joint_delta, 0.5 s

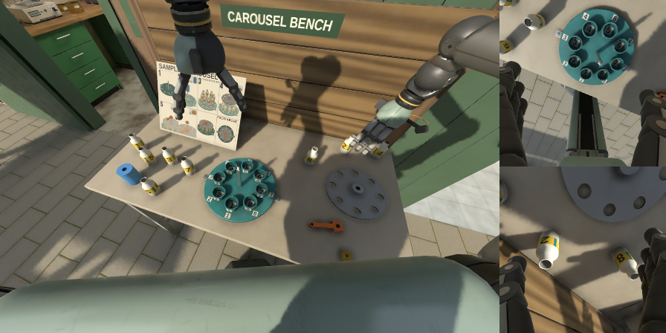R joints 123 61 -125 83 -81 25 -21, 536 -455 153, 1 18 -98, -64 75 13, 126, tips 0 -75 145, 23 74 147, 0 74 147, -23 74 147. L joints 146 14 -119 98 -71 52 -102, 481 66 346, 0 0 -100, 0 -100 0, 126, tips 0 76 145, 23 -74 147, 0 -74 147, -23 -74 147. Torso joints 719. Base. Camera 128 -6 585, 58 -3 -81, -6 -100 0

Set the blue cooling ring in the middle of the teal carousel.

R568451406493499483461500 L499500500501501498501500 T501 B500500500
